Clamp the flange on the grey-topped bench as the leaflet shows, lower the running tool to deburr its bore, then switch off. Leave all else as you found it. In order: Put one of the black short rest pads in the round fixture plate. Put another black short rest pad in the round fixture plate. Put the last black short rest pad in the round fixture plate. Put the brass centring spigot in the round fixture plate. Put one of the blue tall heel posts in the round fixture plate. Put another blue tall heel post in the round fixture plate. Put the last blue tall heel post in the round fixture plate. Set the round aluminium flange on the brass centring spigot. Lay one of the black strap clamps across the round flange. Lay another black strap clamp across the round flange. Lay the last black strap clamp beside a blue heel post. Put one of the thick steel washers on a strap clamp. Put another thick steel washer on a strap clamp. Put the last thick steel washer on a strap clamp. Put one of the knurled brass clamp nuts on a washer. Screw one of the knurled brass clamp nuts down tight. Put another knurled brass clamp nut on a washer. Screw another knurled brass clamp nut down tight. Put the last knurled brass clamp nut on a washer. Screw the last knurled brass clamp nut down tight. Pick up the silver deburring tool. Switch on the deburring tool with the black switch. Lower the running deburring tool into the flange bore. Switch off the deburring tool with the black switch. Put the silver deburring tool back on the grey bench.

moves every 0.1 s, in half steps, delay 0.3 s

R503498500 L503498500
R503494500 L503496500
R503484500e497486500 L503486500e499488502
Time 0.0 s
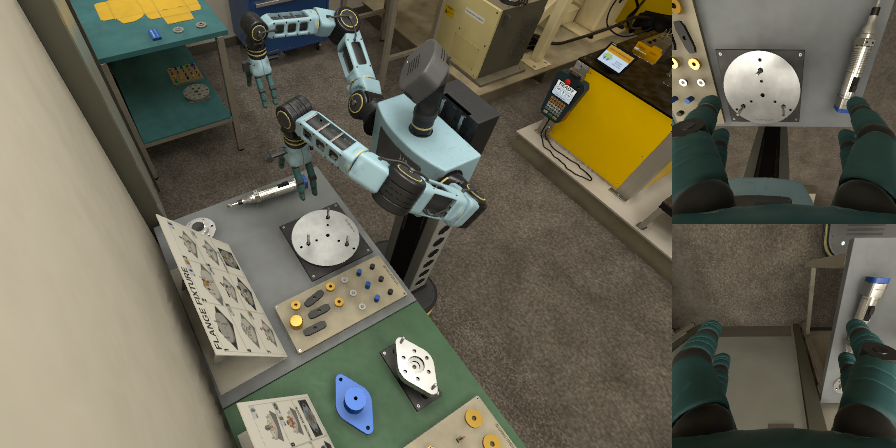C554 R449708537500600500550500413112t519434631i519566631m481566631r481434631e517666570 L484706437500600500450500587112t519566631i519434631m481434631r481566631e544661390

R504470498e497472500 L504470498e499472502
R504452498e498454499 L504452498e499454502
R504438498e498444499 L504438498e500444503
R503430500e497438497 L504430498e499440504
R503428500e497438497 L503430500e499438504
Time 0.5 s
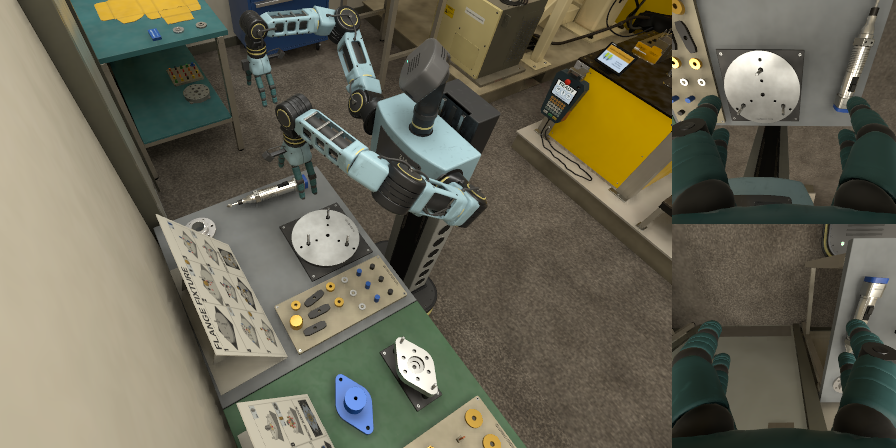C554 R449706537500600500550500413112t519434631i519566631m481566631r481434631e517663570 L484703437500600500450500587112t519566631i519434631m481434631r481566631e544658390

R503432500e498438499 L503434500e499440504
R503436500e498440499 L503438500e497440503
R504440498e498440499 L504440498e499440502
R504440498e497442500 L504440498e499442502
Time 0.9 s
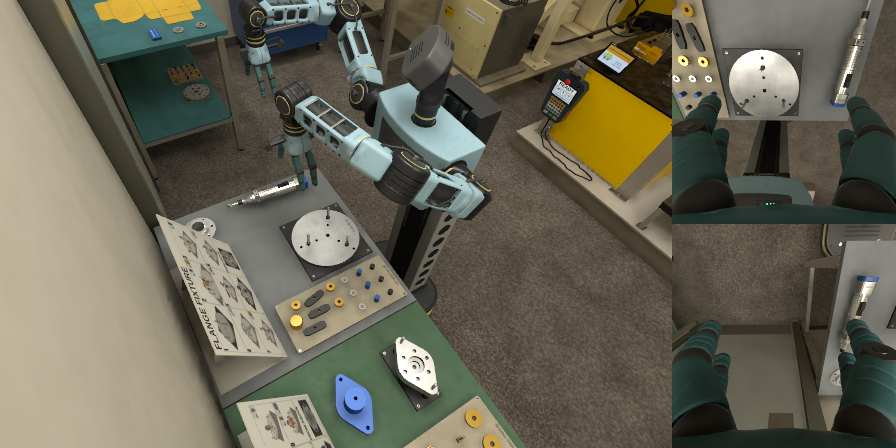C554 R449696537500600500550500413112t519434631i519566631m481566631r481434631e517654569 L484693437500600500450500587112t519566631i519434631m481434631r481566631e544648390

R504438498e497442500 L504438498e499442502
R503438500e497442500 L504438498e499442502
R503438500e498440499 L503438500e497442503
R503440500e498440499 L503440500e497442503
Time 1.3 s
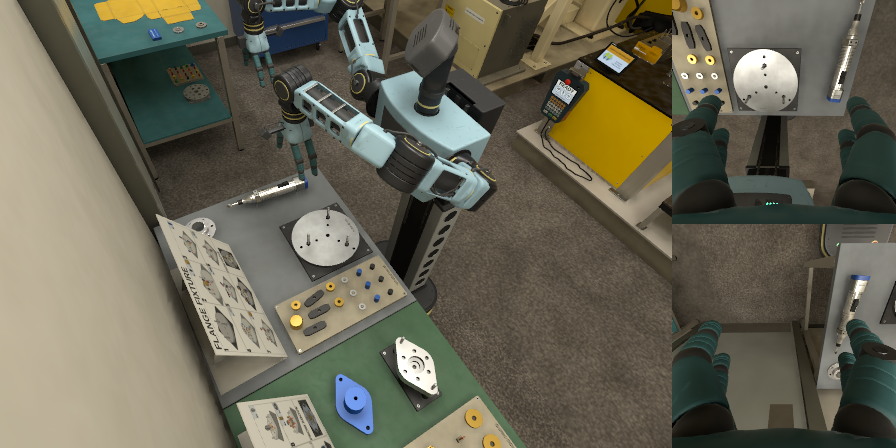C554 R449686537500600500550500413112t519434631i519566631m481566631r481434631e517644569 L484684437500600500450500587112t519566631i519434631m481434631r481566631e544639390

R504444498e499442502 L503444500e499442502
R504452498e500446503 L504454498e497444497
R504468498e499460502 L504468498e497460497
Re499478502
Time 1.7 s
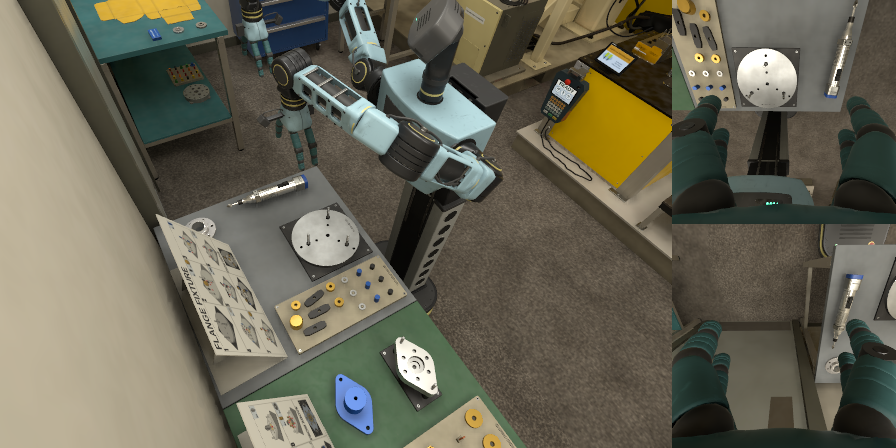C554 R449677537500600500550500413112t519434631i519566631m481566631r481434631e517635569 L484675437500600500450500587112t519566631i519434631m481434631r481566631e544630390

R503492500
L503496500
hold
hold
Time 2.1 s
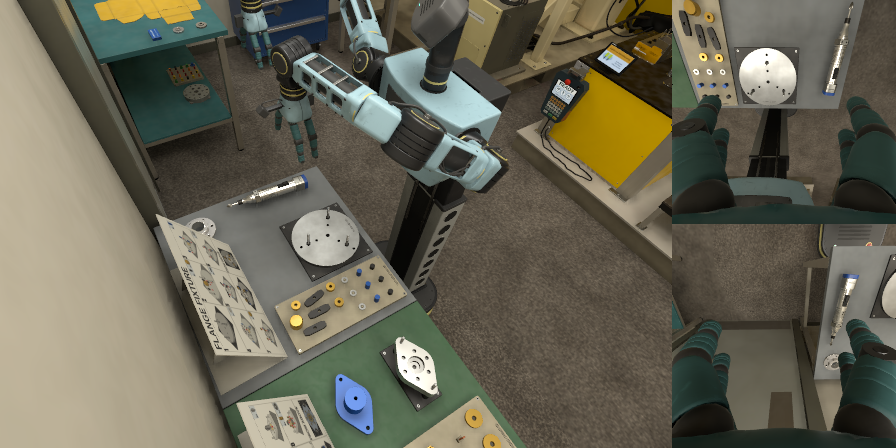C554 R449673537500600500550500413112t519434631i519566631m481566631r481434631e517630570 L484670437500600500450500587112t519566631i519434631m481434631r481566631e544625389

hold
B500500502
B502497511
B505492528
L501500498 B508487546
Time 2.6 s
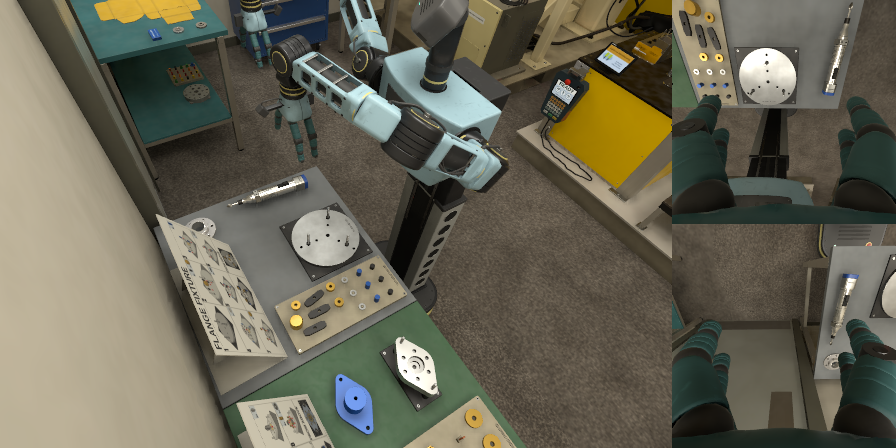C554 R449672537500600500550500413112t519434631i519566631m481566631r481434631e517630570 L484670437500600500450500587112t519566631i519434631m481434631r481566631e544625390

B510484559
B512483565
B512484563
B510486553
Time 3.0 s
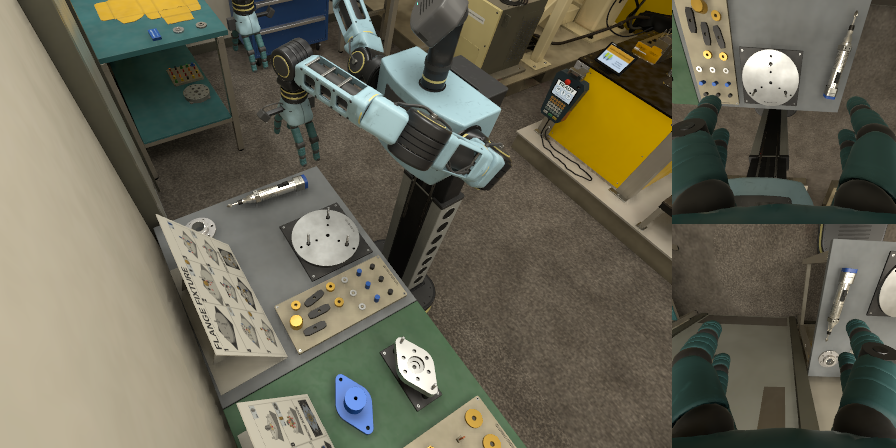C554 R440672526500600500558500418112t519434631i519566631m481566631r481434631e501630564 L484670431500600500442500582112t519566631i519434631m481434631r481566631e548625389

B506490538
B503495520
R509496505
hold
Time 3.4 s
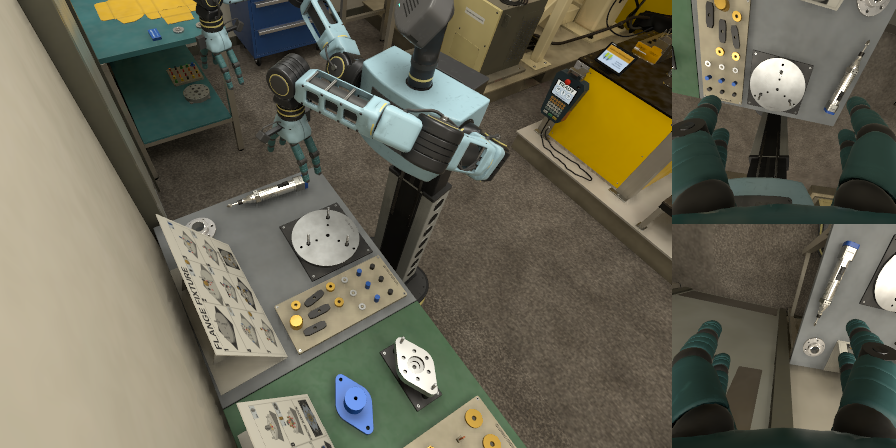C554 R424673504500600500571500429112t519434631i519566631m481566631r481434631e481630553 L484670417500600500429500571112t519566631i519434631m481434631r481566631e555625387

hold
hold
hold
hold
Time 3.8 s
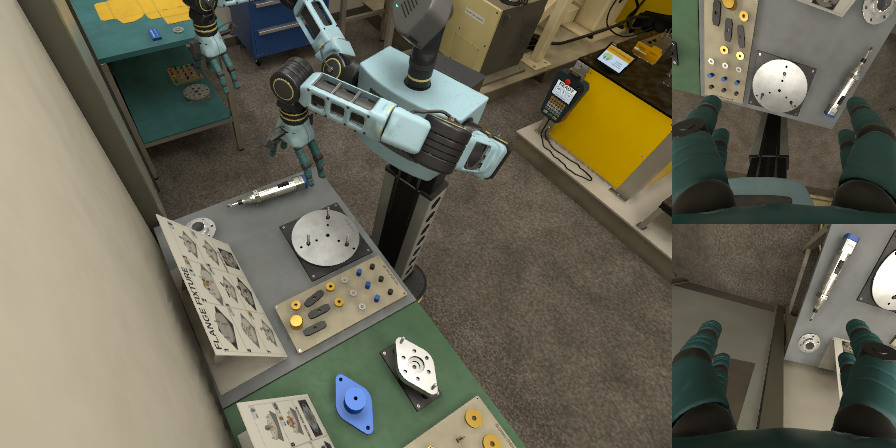C554 R424672502500600500572500431112t519434631i519566631m481566631r481434631e480630552 L486670417500600500428500569112t519566631i519434631m481434631r481566631e556625387

hold
hold
L523526485494508511500
L540554468488514521500
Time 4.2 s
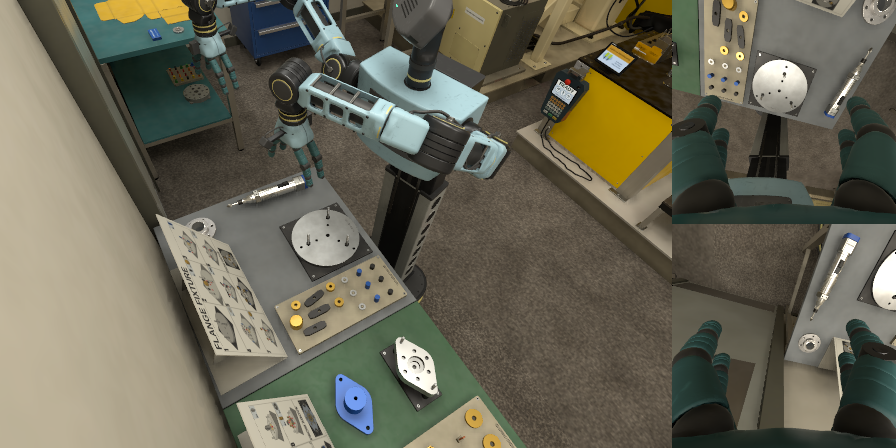C554 R423672502500600500572500431112t519434631i519566631m481566631r481434631e480630552 L485670416500600500428500569112t519566631i519434631m481434631r481566631e556625387

L558582452481522529500
L568592442478526533500
L574596442475528534500
L573598443475528534500
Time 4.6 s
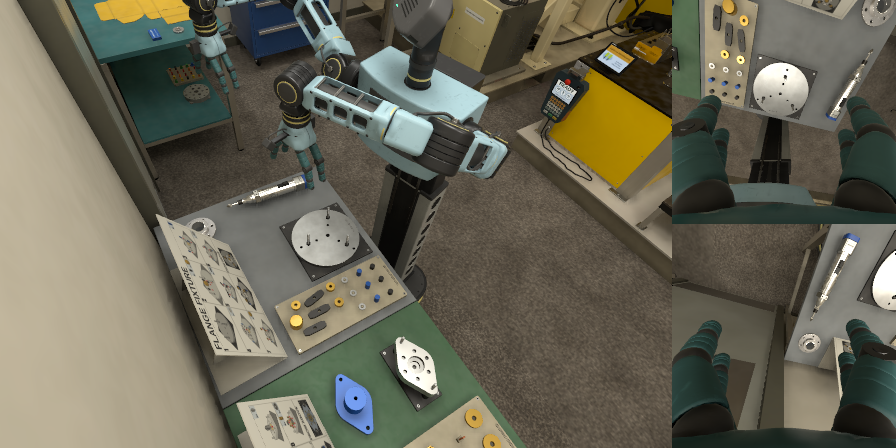C554 R424672502500600500572500431112t519434631i519566631m481566631r481434631e480630552 L488675414494600496431499572112t519566631i519434631m481434631r481566631e562625380

L572596448473528532500
L565588453474524528500e577516457
L550564468482518519500e553510474
hold
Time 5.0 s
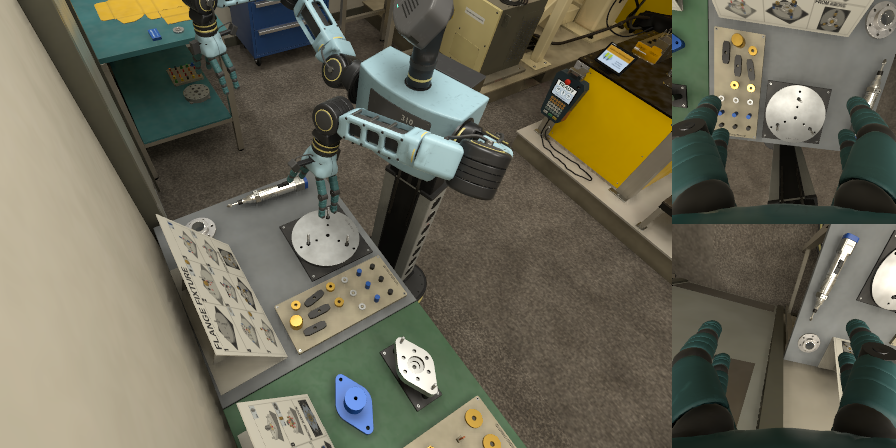C554 R424672502500600500572500431112t519434631i519566631m481566631r481434631e480630552 L498689404475596485442498581112t519566631i519434631m481434631r481566631e576627369

hold
L506504499499502502500
hold
hold
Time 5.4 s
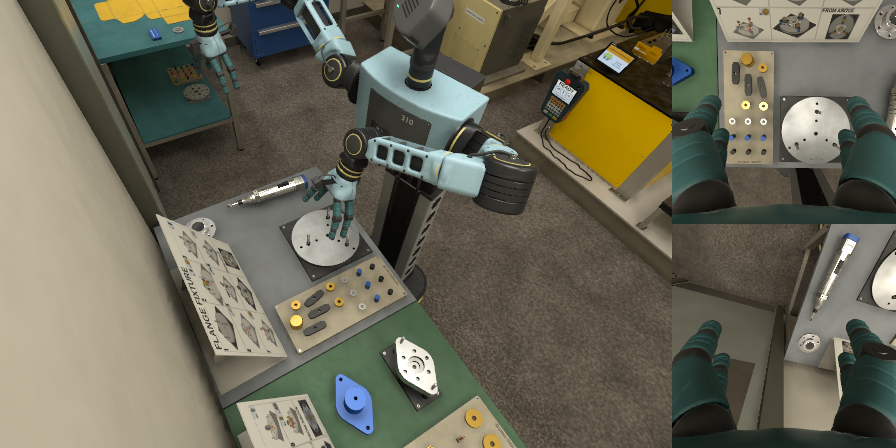C554 R424672502500600500572500431112t519434631i519566631m481566631r481434631e480630552 L504699399464591479450500586112t519566631i519434631m481434631r481566631e583629366

hold
hold
hold
L506498499
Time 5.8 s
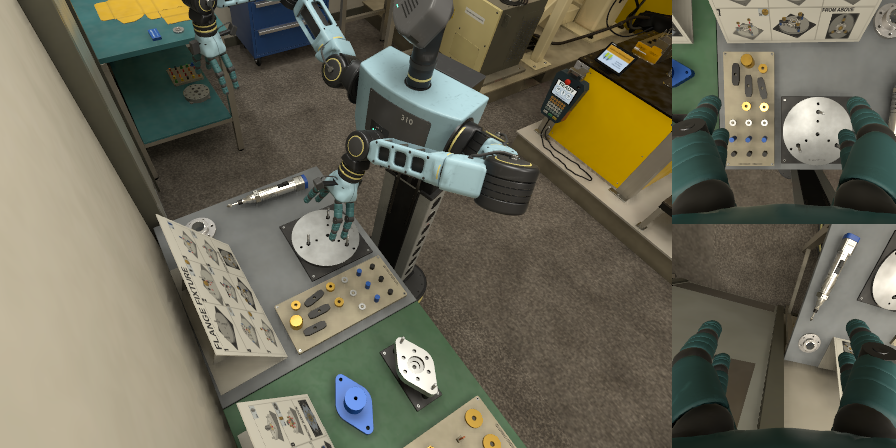C554 R424672502500600500572500431112t519434631i519566631m481566631r481434631e480630552 L504699399463591479451500587112t519566631i519434631m481434631r481566631e583629366

hold
L507498501
hold
hold
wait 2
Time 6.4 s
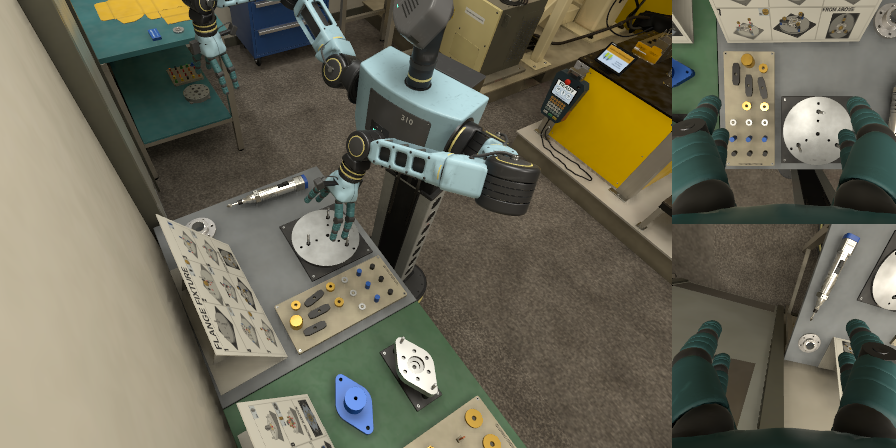C554 R424672502500600500572500431112t519434631i519566631m481566631r481434631e480630552 L505699399463591479450500587112t519566631i519434631m481434631r481566631e584629366

L522520502501500496500t500488500i500512500m500512500r500488500
L540544505505500491500
L563570508507500485500t500489500i500511500m500511500r500489500
L578588510510500482500t500489499i500510499m500510499r500490499
L588600513511502481500t500489500i500511500m500511500r500489500
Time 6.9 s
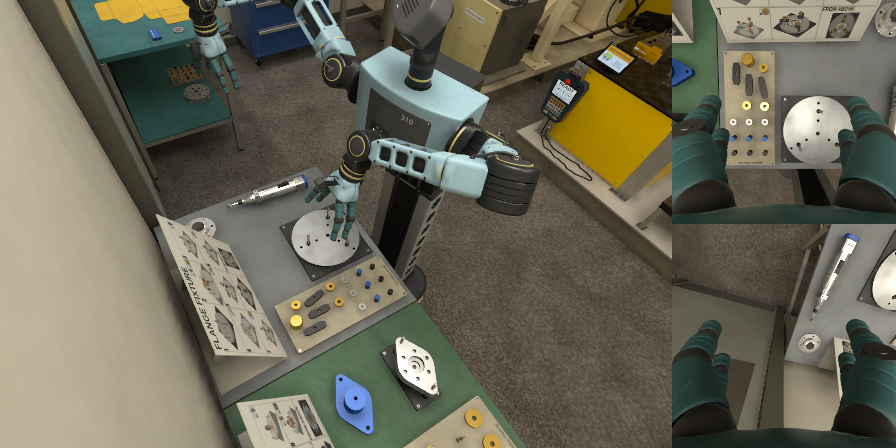C554 R424672502500600500572500431112t519434631i519566631m481566631r481434631e480630552 L506700399464591479450500587106t519560632i519439632m481439632r481561632e584629365

L591606516512502479500t500489500i500511500m500511500r500489500e508540478
L589608514514502477500t500488500i500512500m500512500r500488500e503542481
L585610513512502476500t500488500i500511500m500511500r500488500
L579610511512502476500t500488500i500511500m500511500r500489500
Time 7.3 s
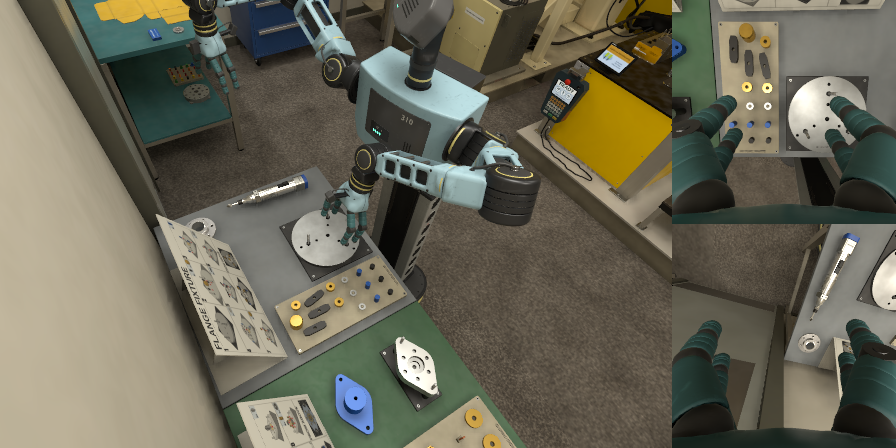C554 R424672502500600500572500431112t519434631i519566631m481566631r481434631e480630552 L517714401472595484451500587079t519546631i519452631m481452631r481548631e586635361

L578612510512502476500t500488500i500512500m500512500r500488500
L581614512514502477500t500488500i500512500m500512500r500488500
L588618513514502477500t500495500i500512500m500512500r500488500e506590477
L587620515512502479500t500495500i500505500m500505500r500495500e522618474
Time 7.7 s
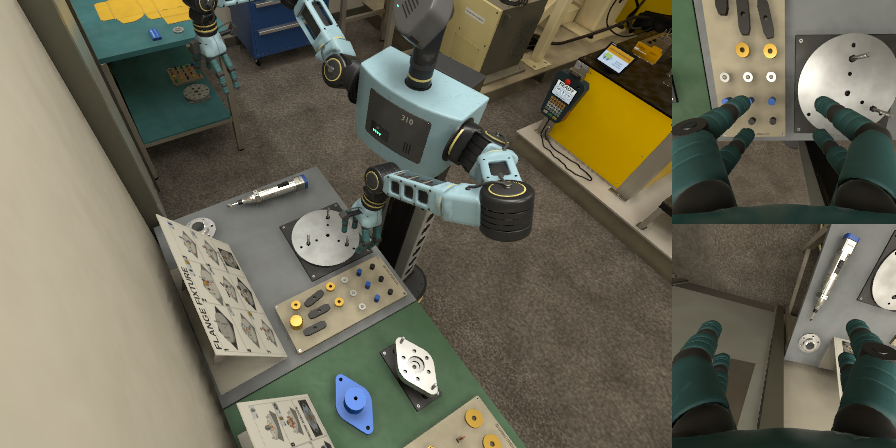C554 R424672502500600500572500431112t519434631i519566631m481566631r481434631e480630552 L529731403484598490452500588052t519532631i519464631m481464631r481536631e585642359

L578618513511502481500i500506500m500506500r500495500e533634476
L556612510t500493499i500507498m500508498r500493498e536632485
L536600507t500499500i500502500m500502500r500498500e524610496
L520582504i500501500m500501500r500499500e510580503
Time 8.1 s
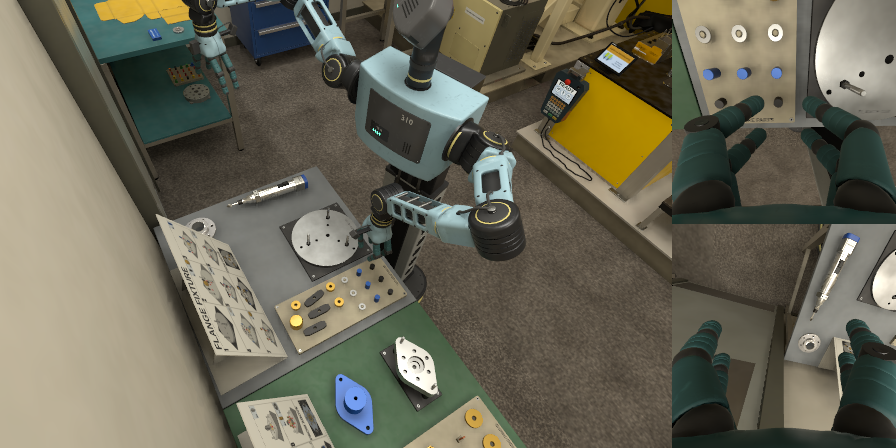C554 R424672502500600500572500431112t519434631i519566631m481566631r481434631e480631552 L542749405495600497453500588033t519524631i519475631m481475631r481525631e587658355

L509562502
L504538501500500500500
hold
hold
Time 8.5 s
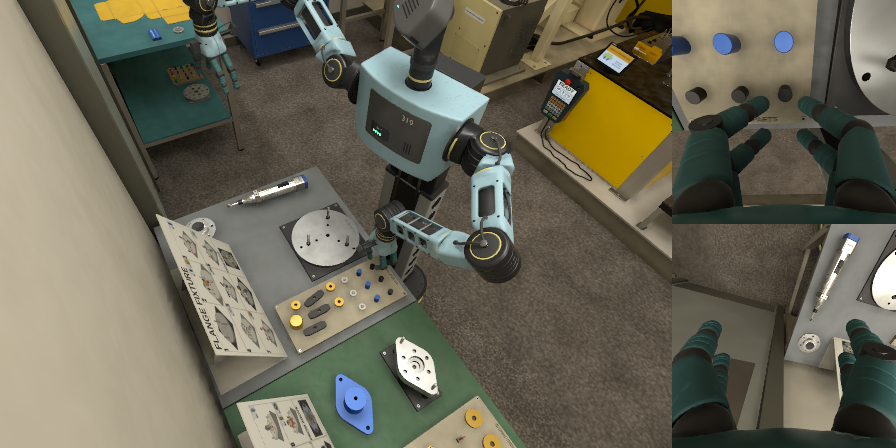C554 R424672502500600500572500431112t519434631i519566631m481566631r481434631e480631552 L548764406500600500453500588027t519521631i519478631m481479631r481522631e590672354

hold
hold
Lt500494500i500506500m500506500r500494500
Lt500498499i500503499m500503499r500497499
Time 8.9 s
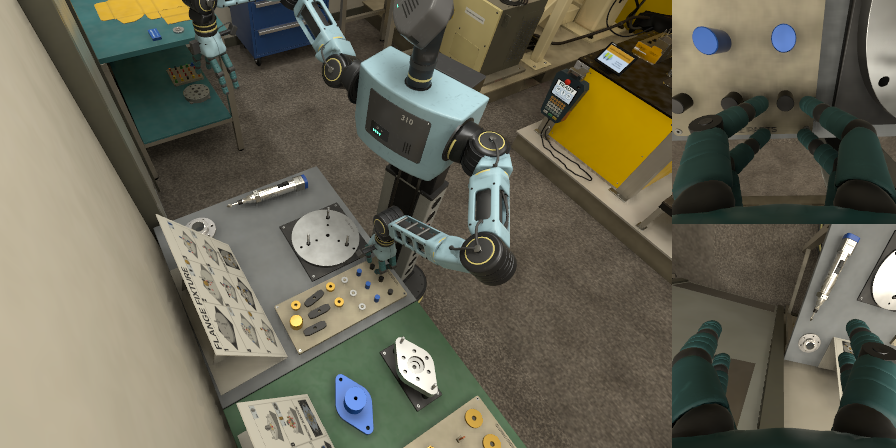C554 R424672502500600500572500431112t519434631i519566631m481566631r481434631e480631552 L548768406500600500453500588028t519522631i519478631m481478631r481522631e589674355

L502500501t500494499i500508498m500508498r500492498
Lt500495500i500505500m500505500r500495500
Lt500496501
Lt500496501i500503501m500503501r500497501
Lt500501500i500499500m500503500r500496500
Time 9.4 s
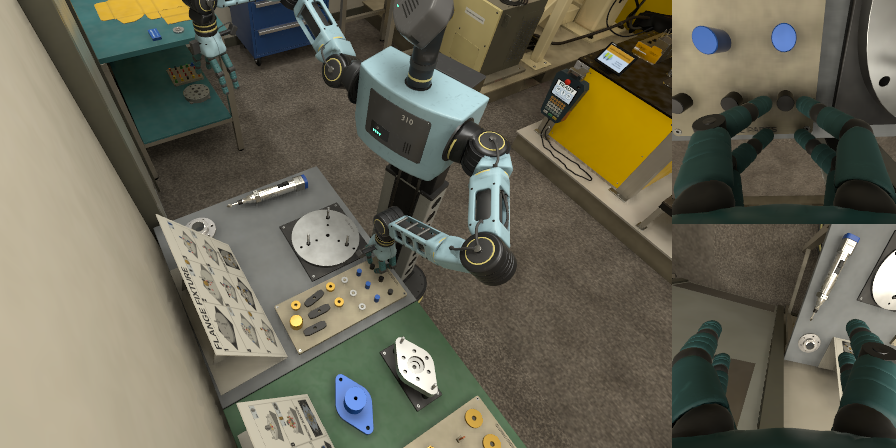C554 R424672502500600500572500431112t519434631i519566631m481566631r481434631e480631552 L548768406500600500453500588018t519517630i519483630m481483630r481517630e589674355

Lt500496498i500505498m500504498r500496498
Lt500493497i500510496m500508496r500492496
Lt500492497i500512496m500509496r500491496
L503496500t500492497i500512496m500508497
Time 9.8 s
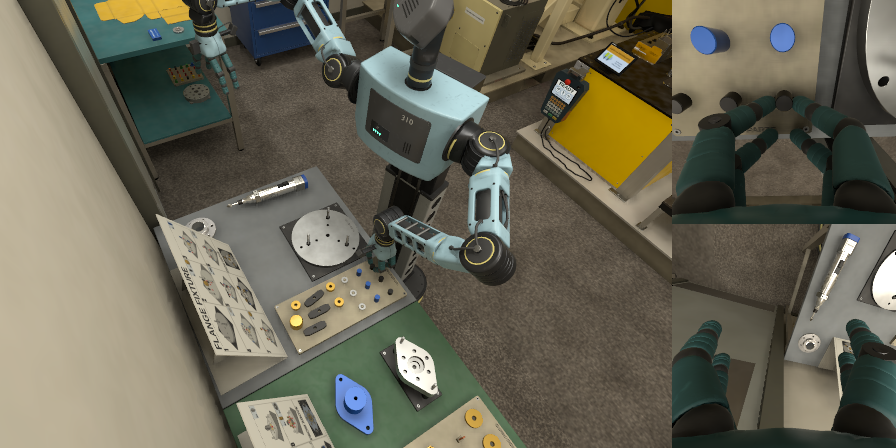C554 R424672502500600500572500431112t519434631i519566631m481566631r481434631e480631552 L547768406500600500453500588013t519515632i519485631m481487631r481513631e589674355

L503484500r500495498
L503466500t500492497i500512495m500505498
L500438503r500495498
L495414506i500513495m500505498
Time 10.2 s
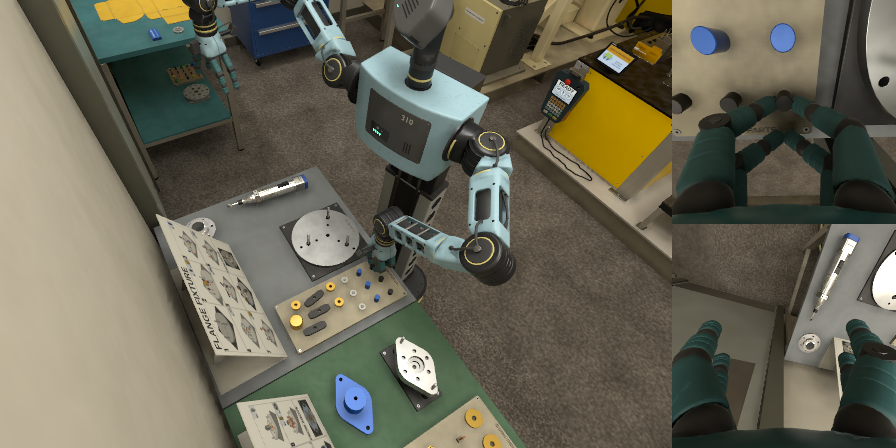C554 R424672502500600500572500431112t519434631i519566631m481566631r481434631e480631552 L548767406500600500453500588011t519513631i519486631m481494628r481507628e589674355

L480394515500502500500t500491497m500506498r500494498
L461386528t500490497i500515494m500508497r500493497
L442404551500504500500t500490496m500508496r500492496e425452516
L427430572i500516493
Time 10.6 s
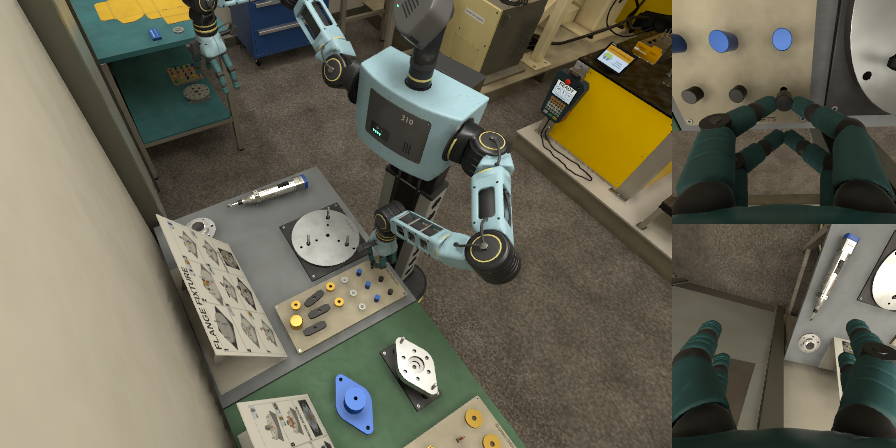C554 R424672502500600500572500431112t519434631i519566631m481566631r481434631e480631552 L547758406500600500453500588010t519513630i519487631m481494628r481506628e591668354

L413462589500504500500
L402486596
L408518590
L419546579502502501500
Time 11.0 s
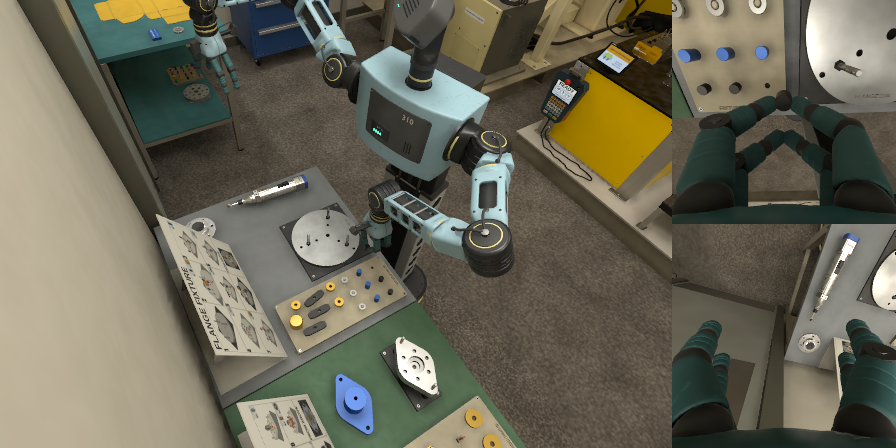C554 R424672502500600500572500431112t519434631i519566631m481566631r481434631e480630552 L538744414500600499455500589010t519513631i519486631m481494628r481506628e578663357

L447572555
L472586531
L491586514
L500574503
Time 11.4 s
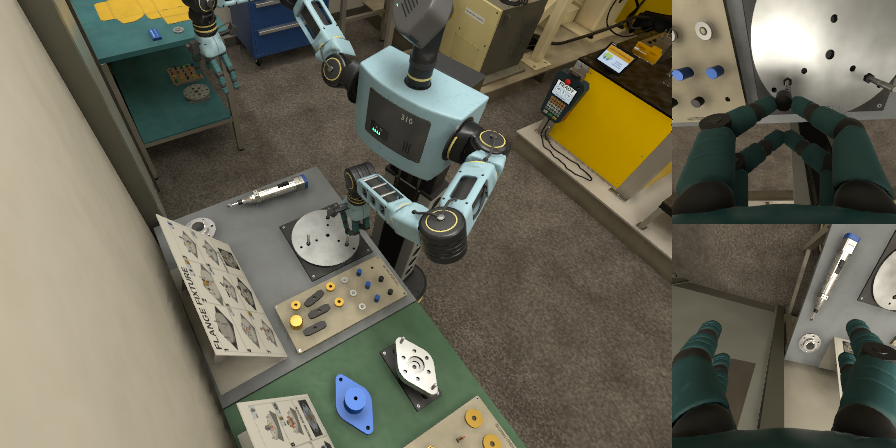C554 R424672502500600500572500431112t519434631i519566631m481566631r481434631e480630552 L524747427501600499456501590010t519513630i519486631m481494628r481506628e560668366

L503550500
hold
hold
hold
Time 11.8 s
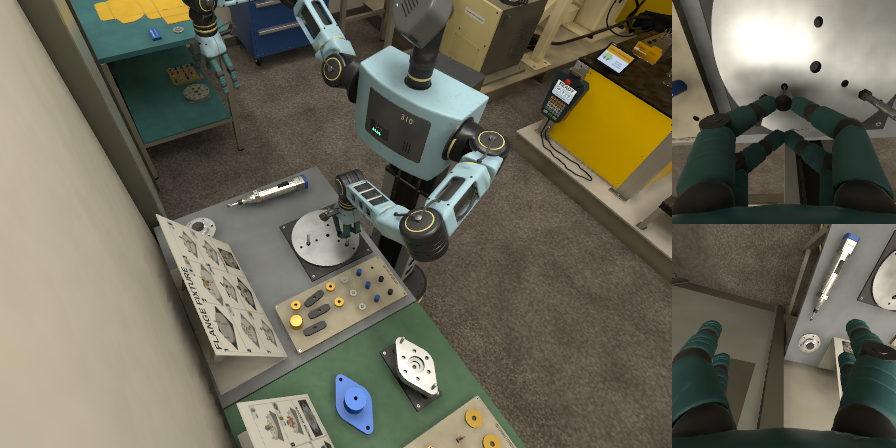C554 R424672502500600500572500431112t519434631i519566631m481566631r481434631e480630552 L521759429501600500456500590010t519513630i519486631m481494628r481506628e557675369

hold
hold
L503502500
L504504501
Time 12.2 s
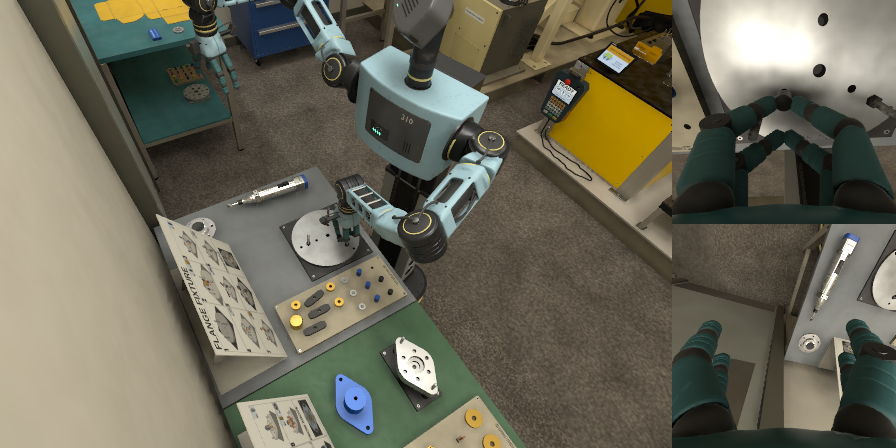C554 R424672502500600500572500431112t519434631i519566631m481566631r481434631e480630552 L521762429500600500456500590010t519513630i519486631m481494628r481506628e557676369

L504510501
L504514501
L503520500
L503522500
L503518500
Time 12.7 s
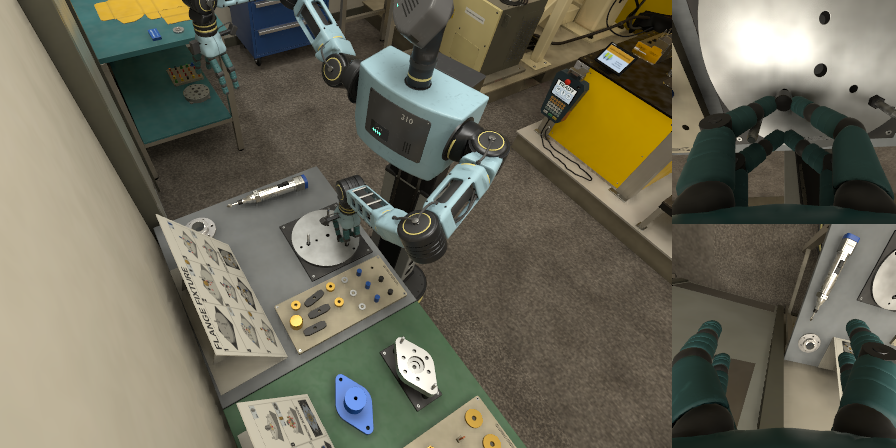C554 R424672502500600500572500431112t519434631i519566631m481566631r481434631e480630552 L522763429500600500456500590010t519513630i519486631m481494628r481506628e557677369

L503510500
hold
hold
Lt500493497i500512495m500506497r500494497
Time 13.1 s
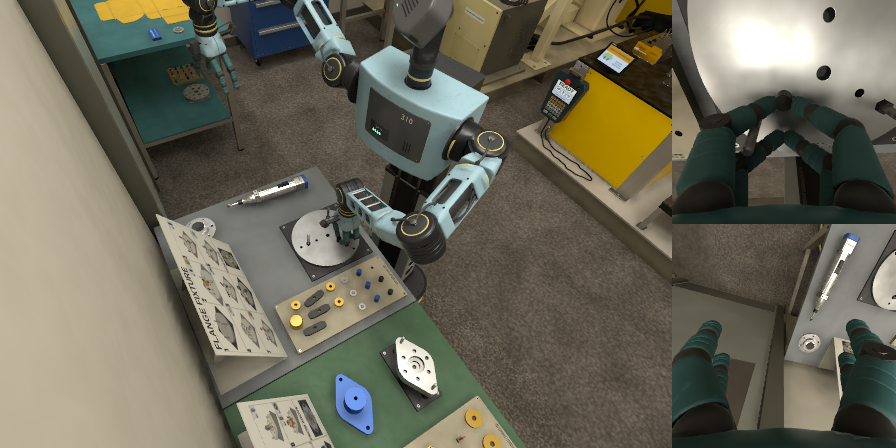C554 R424672502500600500572500431112t519434631i519566631m481566631r481434631e480630552 L521766430500600500456500590010t519513630i519487631m481494628r481506628e557678370

Lt500498499i500504498m500502499r500498499
Lt500501500i500499500m500499500r500501500
Lt500503500i500496500m500497500r500503500
Lt500504500i500495500m500495500r500505500
Lt500508500i500491500m500489501r500511501
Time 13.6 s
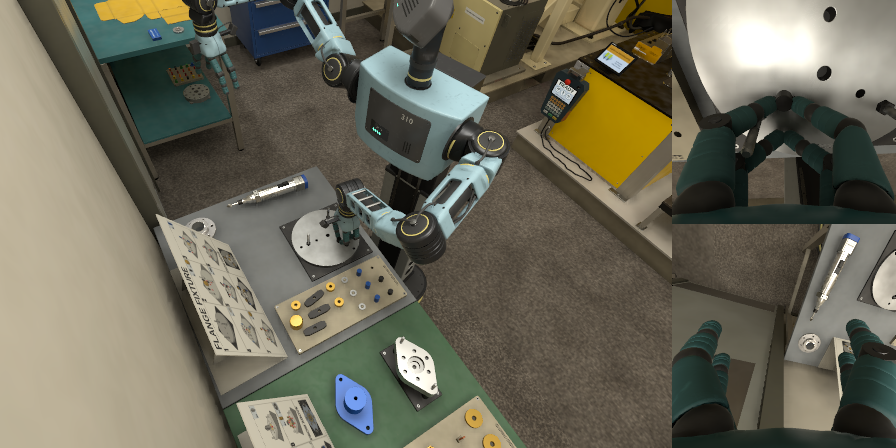C554 R424672502500600500572500431112t519434631i519566631m481566631r481434631e480630552 L522766429500600500456500590011t519514631i519486630m481494628r481507628e557678370

Lt500509500i500494500m500488502r500511502
Lt500509500m500490502r500510502
L502496501m500493502r500506502
L502472501
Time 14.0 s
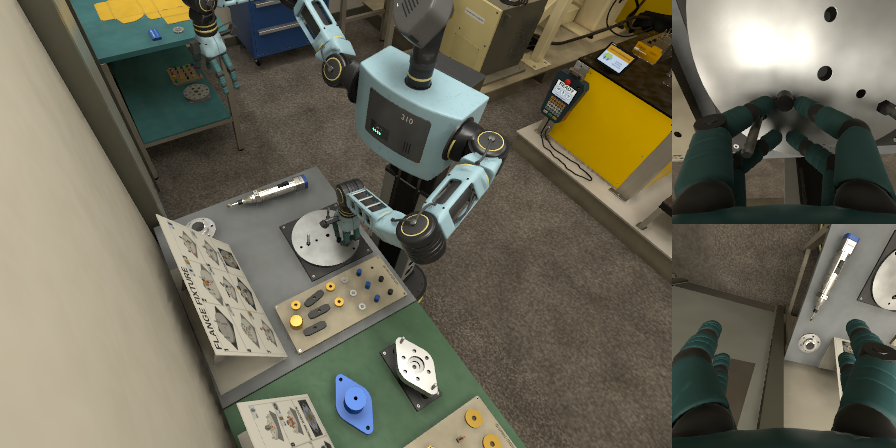C554 R424672502500600500572500431112t519434631i519566631m481566631r481434631e480630552 L522766429500600500456500590023t519519630i519480630m481487629r481513629e557678370

L503444500t500500501i500501500m500501500r500499500
L505410497t500494499i500507498m500507498r500493498
L510392490t500496500i500500501m500499500r500501500
L535402467i500504499m500503499r500498499e543432460
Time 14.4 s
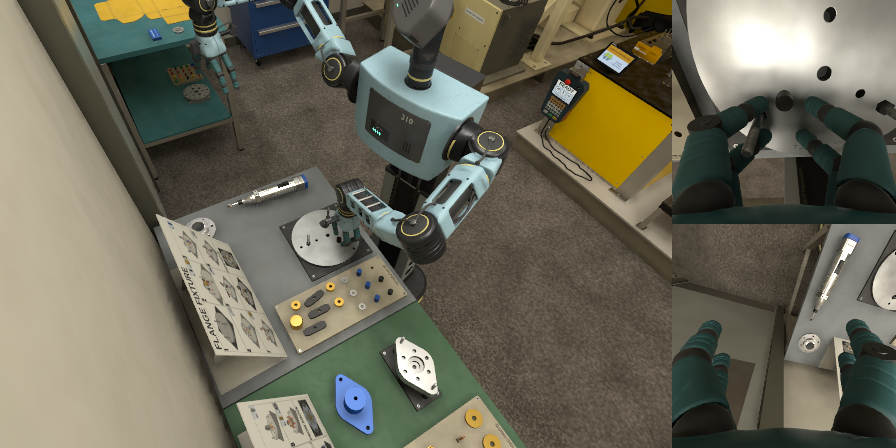C554 R424672502500600500572500431112t519434631i519566631m481566631r481434631e480630552 L521764429500600500456500590032t519526631i519478630m481479631r481521631e557677369

L561424439i500496501m500495501r500505501
L583456416
L594478402500498500500i500497501
L597492396m500498501
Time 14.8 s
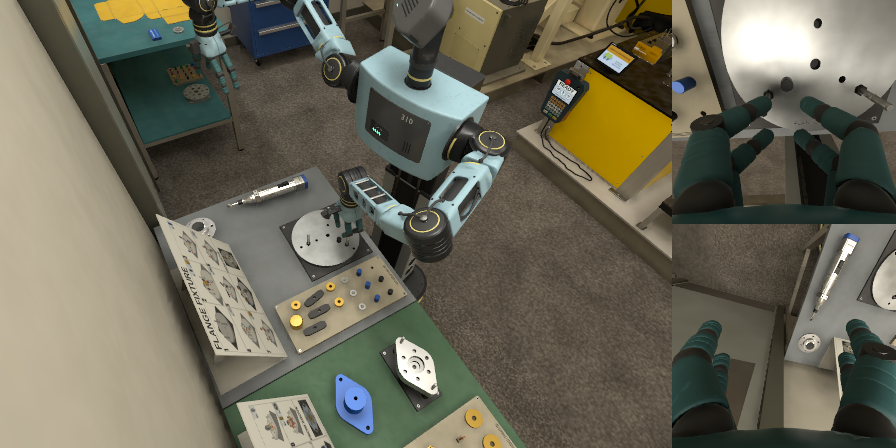C554 R424672502500600500572500431112t519434631i519566631m481566631r481434631e480630552 L524750427499600500456500590025t519522631i519481630m481481630r481519630e563667364

L595500395
L587512392500498497500
L580528397
L573558418500496497500
